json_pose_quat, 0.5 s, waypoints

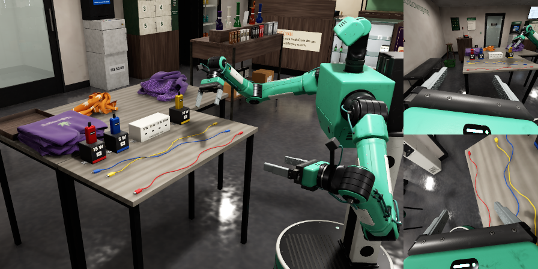R 661 -82 241, 21 63 -74, 74 -61 -30, 110. L 451 621 301, 78 -62 -7, -62 -76 -21, 110. Base. Camera 641 1533 772, 2 -92 -39, -100 -3 1
{"right": {"position": [0.661, -0.082, 0.241], "rotation": [0.271, -0.865, -0.351, -0.234], "gripper": 0.110}, "left": {"position": [0.451, 0.621, 0.301], "rotation": [0.154, 0.662, -0.311, 0.664], "gripper": 0.110}, "base": [0.000, 0.000, 0.000]}

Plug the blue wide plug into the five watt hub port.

{"right": {"position": [0.728, -0.109, 0.141], "rotation": [0.064, -0.926, -0.321, -0.187]}, "left": {"rotation": [0.153, 0.662, -0.311, 0.665]}}
